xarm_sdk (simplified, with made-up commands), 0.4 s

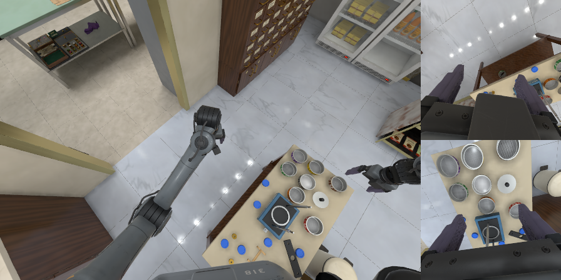R 233 -694 380, 0 0 -100, -79 -61 0, 94. L 463 -28 473, 0 0 -100, 0 -100 0, 94. Base. Camera 216 -6 1125, 36 -4 -93, -11 -99 0
right.set_servo_cartesian([233.1, -693.6, 380.2, 179.8, 0.1, -52.4])
right.set_gripper_position(850)
left.set_servo_cartesian([462.6, -27.5, 473.2, 180.0, 0.0, 0.0])
left.set_gripper_position(850)
base.move(0.0, 0.0, 0.0)

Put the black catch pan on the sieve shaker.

right.set_servo_cartesian([233.0, -693.7, 375.0, 179.8, 0.1, -52.5])
left.set_servo_cartesian([462.5, -27.6, 469.1, 180.0, 0.0, 0.0])
base.move(-0.1, 0.0, 0.0)
